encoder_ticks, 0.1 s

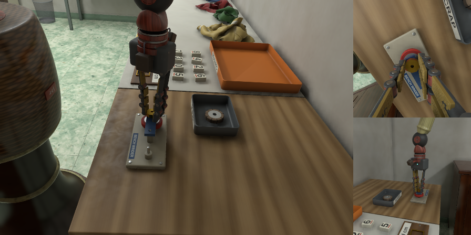R joints 8 17 44 98 0 21 104, 494 -61 829, -1 0 -100, 93 -36 -1, 26. Torso joints 263. Camera 561 -575 1204, 0 79 -61, 100 5 6
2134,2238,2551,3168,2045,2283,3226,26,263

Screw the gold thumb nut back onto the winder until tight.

2133,2237,2552,3170,2042,2283,3239,42,263
